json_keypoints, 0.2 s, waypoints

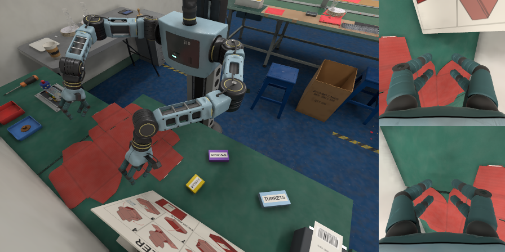R 630 -252 898, 42 -5 -91, -90 11 -42, 34, tips 19 -25 131, 19 25 131, -19 25 131, -19 -25 131. L 683 197 899, 42 -5 -91, 90 -11 43, 35, tips 19 25 131, 19 -25 131, -19 -25 131, -19 25 131. Base. Camera 783 500 1489, -51 -36 -78, -56 83 -1
{"right": {"points": [579.4, -246.1, 1007.0, 653.9, -255.3, 909.6, 605.2, -249.3, 886.7], "thumb": [18.6, -25.1, 131.2], "index": [18.6, 25.3, 130.8], "middle": [-18.6, 25.3, 130.8], "ring": [-18.6, -25.3, 130.8]}, "left": {"points": [632.3, 203.3, 1007.6, 707.5, 194.4, 910.5, 658.5, 200.3, 887.3], "thumb": [18.6, 25.3, 131.2], "index": [18.6, -25.4, 131.1], "middle": [-18.6, -25.4, 131.1], "ring": [-18.6, 25.4, 130.9]}, "base": [0.0, 0.0, 0.000]}

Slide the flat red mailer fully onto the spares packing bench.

{"right": {"points": [569.2, -243.3, 957.2, 644.1, -252.5, 859.9, 594.8, -246.4, 836.8], "thumb": [18.6, -25.3, 131.2], "index": [18.6, 25.5, 130.8], "middle": [-18.6, 25.5, 130.8], "ring": [-18.6, -25.5, 130.8]}, "left": {"points": [623.0, 205.9, 957.8, 697.9, 196.4, 860.7, 649.3, 202.6, 837.7], "thumb": [18.6, 25.4, 131.5], "index": [18.6, -25.1, 131.5], "middle": [-18.6, -25.1, 131.5], "ring": [-18.6, 25.7, 131.4]}, "base": [0.0, 0.3, 0.000]}
